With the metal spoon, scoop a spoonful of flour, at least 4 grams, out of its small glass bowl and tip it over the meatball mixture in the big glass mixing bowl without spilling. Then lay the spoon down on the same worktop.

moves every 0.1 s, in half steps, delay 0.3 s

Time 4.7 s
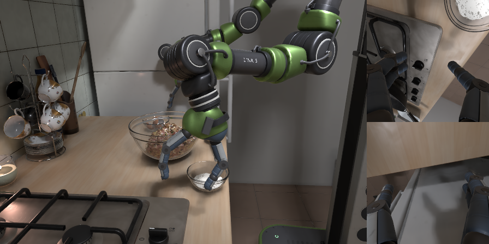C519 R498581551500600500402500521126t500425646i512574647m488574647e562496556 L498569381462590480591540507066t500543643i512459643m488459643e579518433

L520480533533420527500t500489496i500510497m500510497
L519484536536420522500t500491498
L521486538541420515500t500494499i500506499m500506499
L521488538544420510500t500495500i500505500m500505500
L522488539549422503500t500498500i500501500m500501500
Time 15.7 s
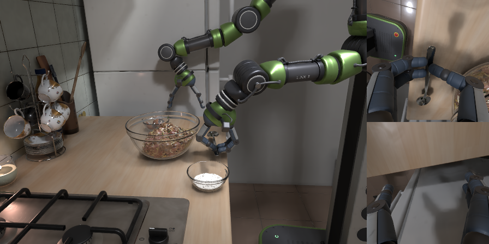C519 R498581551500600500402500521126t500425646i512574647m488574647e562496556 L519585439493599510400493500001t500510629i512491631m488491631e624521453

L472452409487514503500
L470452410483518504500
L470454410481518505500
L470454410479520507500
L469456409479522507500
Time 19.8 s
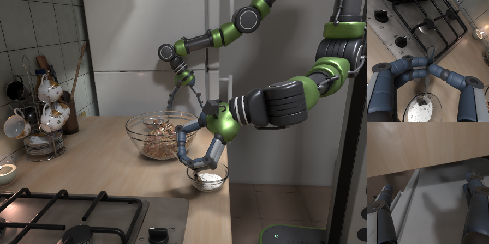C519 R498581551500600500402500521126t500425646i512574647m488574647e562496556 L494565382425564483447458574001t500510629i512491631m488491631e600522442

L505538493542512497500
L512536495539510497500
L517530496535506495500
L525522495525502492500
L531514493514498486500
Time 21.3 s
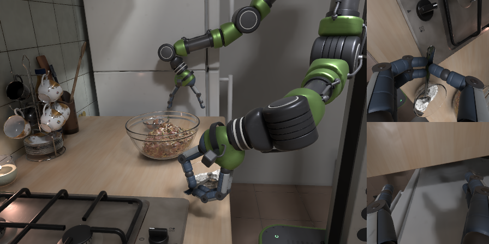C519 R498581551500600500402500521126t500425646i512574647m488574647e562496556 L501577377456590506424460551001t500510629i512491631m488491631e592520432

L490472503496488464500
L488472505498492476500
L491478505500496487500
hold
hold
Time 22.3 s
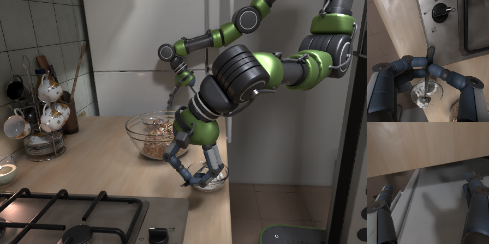C519 R498581551500600500402500521126t500425646i512574647m488574647e562496556 L499572377489599496410492543001t500510629i512491631m488491631e585519430

L497492503500504513500
L491490505499508524500
L487488506497514534500
L484486506496516542500
L485488507496518545500
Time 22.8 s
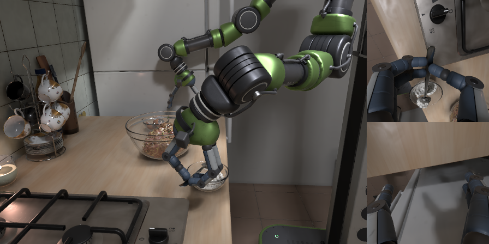C519 R498581551500600500402500521126t500425646i512574647m488574647e562496556 L498571377483599496412487545001t500510629i512491631m488491631e586519431

L485490507497520547500
L486492509497522547500
L489494509497522547500
L492496509498524545500
L495498509500522541500
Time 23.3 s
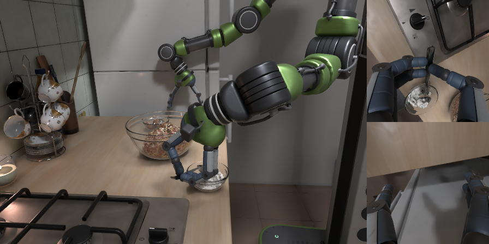C519 R498581551500600500402500521126t500425646i512574647m488574647e562496556 L494569378454589498426463557001t500510629i512491631m488491631e591520433

L498502507501520536500
L501508504503516529500
L504510505503514523500
L508512501505512519500
L510512500510514518500
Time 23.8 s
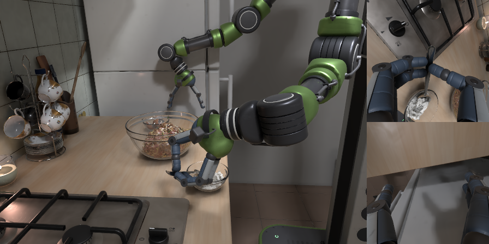C519 R498581551500600500402500521126t500425646i512574647m488574647e562496556 L492569380431573506448446566001t500510629i512491631m488491631e591520431

L515514493514510514500
L520514489518506509500
L523514487518500503500
L527514488516496497500
L528512493510490490500
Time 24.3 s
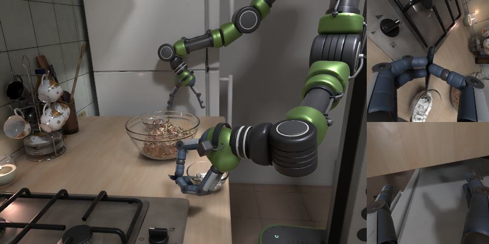C519 R498581551500600500402500521126t500425646i512574647m488574647e562496556 L493572379424563517461435565001t500510629i512491631m488491631e589518425

L527512496505484481500
L524510498500478472500
L520508499496476464500
L517506499493474459500
L514506499491476458500
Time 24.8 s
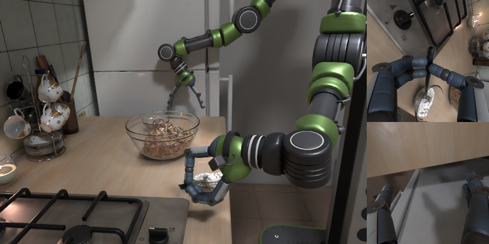C519 R498581551500600500402500521126t500425646i512574647m488574647e562496556 L498576377429568516450435557001t500510629i512491631m488492631e591519427

L514504499492478455500
L513502500493480454500
L511498501493480454500
L510494502492482455500
L508488501490484454500
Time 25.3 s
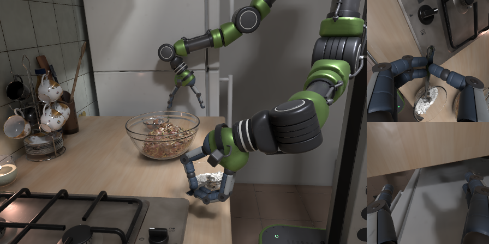C519 R498581551500600500402500521126t500425646i512574647m488574647e562496556 L502578376451587502425457550001t500510629i512491631m488491631e594521434

L503482500490486454500
L497476500494490461500
L490474500499496470500
L483474501503500482500
L480476504507504489500
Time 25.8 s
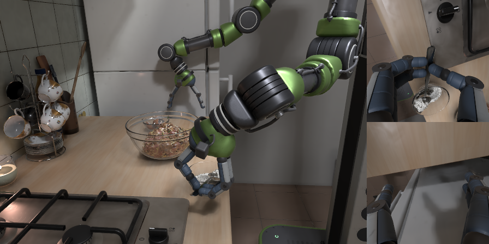C519 R498581551500600500402500521126t500425646i512574647m488574647e562496556 L503576376482598493410486542001t500510629i512491631m488491631e590520434

L484482506
L493488504503502497500
hold
hold
hold
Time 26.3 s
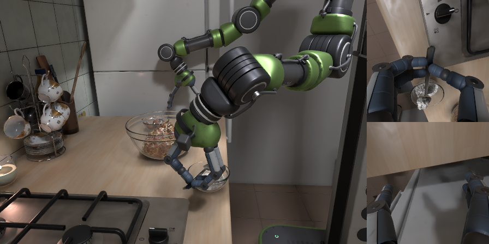C519 R498581551500600500402500521126t500425646i512574647m488574647e562496556 L500573376490599495410493543001t500510629i512491631m488491631e585519430

hold
hold
L500492503
L499482506
L495468512502500499500
L490458519
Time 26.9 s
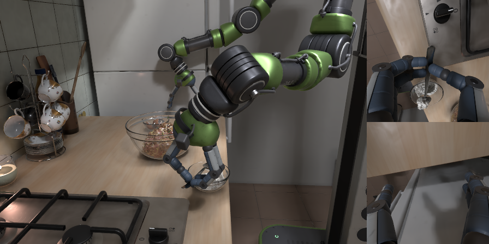C519 R498581551500600500402500521126t500425646i512574647m488574647e562496556 L500572376491599496410494543001t500510629i512491631m488491631e585519430

L483450530
L476448540504500499500
L470450548
L468454555
L466460559502498499500
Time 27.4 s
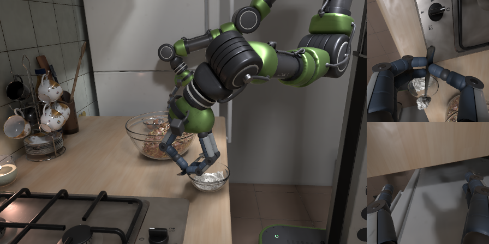C519 R498581551500600500402500521126t500425646i512574647m488574647e562496556 L497565380491600496410494543001t500510629i512491631m488491631e584519431

L466464562
L462468565
L462474565
L461478566501498502500
L462482567
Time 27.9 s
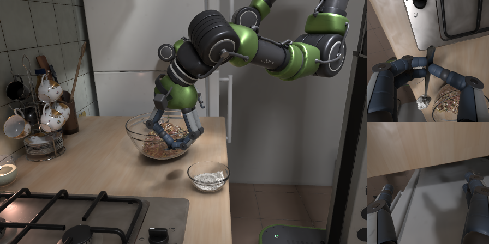C519 R498581551500600500402500521126t500425646i512574647m488574647e562496556 L489557392492600498409494542001t500510629i512491631m488491631e581518433

L462486567
L461490569
L461492569500498500500
L461494569498498501500
L463490569495498504500
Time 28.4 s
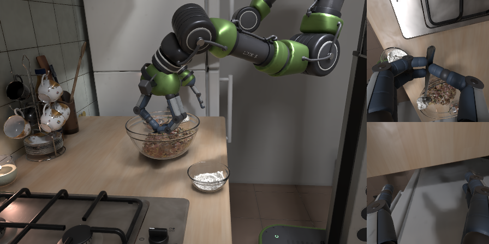C519 R498581551500600500402500521126t500425646i512574647m488574647e562496556 L481554405492600498409494541001t500510629i512491631m488491631e578518436

L467484566488500507500
L474474560479500512500
L484464552471500516500
L493454545464500519500
L502448537461502522500
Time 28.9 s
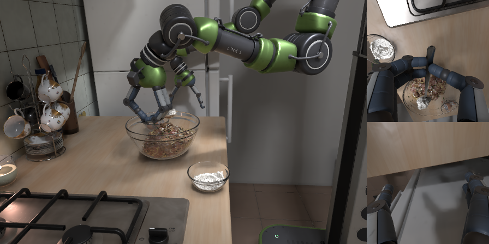C519 R498582551500600500402500521126t500425646i512574647m488574647e562496556 L473552419489599492409493541001t500510629i512491631m488491631e576518440

L510450534459502523500
L513452531459502523500
L515456531459502523500
L517458533459502523500
L518462534461502522500
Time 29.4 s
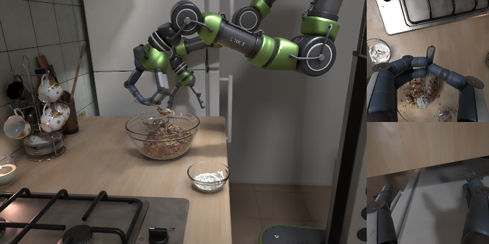C519 R498582551500600500402500521126t500425646i512574647m488574647e562496556 L472542426475591466410491543001t500510629i512491631m488491631e584520446

L518466537460502520500
L519470539460504520500
L520474540460504520500
L520476540462504521500
L522480542462504521500
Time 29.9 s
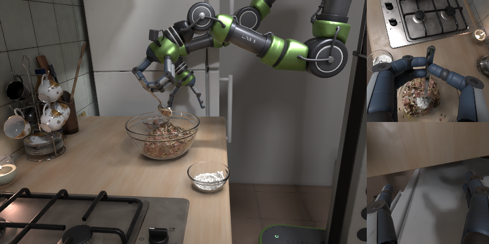C519 R498581551500600500402500521126t500425646i512574647m488574647e562496556 L475535432462573443412491547001t500510629i512491631m488491631e594522449

L523482543462504521500
L521484545461504519500
L521486545463504518500
L520488543464502516500
L519492539470502514500
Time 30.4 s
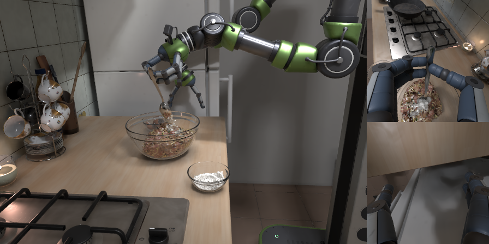C519 R498581551500600500402500521126t500425646i512574647m488574647e562496556 L478530440451549427415493552001t500510629i512491631m488491631e602523449

L518494532475502513500
L515494524480502511500
L510494518485502507500
L506496511
hold
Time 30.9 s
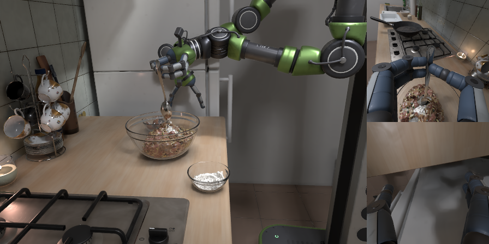C519 R498582551500600500402500521126t500425646i512574647m488574647e562496556 L481528448446527420416495555001t500510629i512491631m488491631e605523448

hold
hold
L503498500
hold
hold
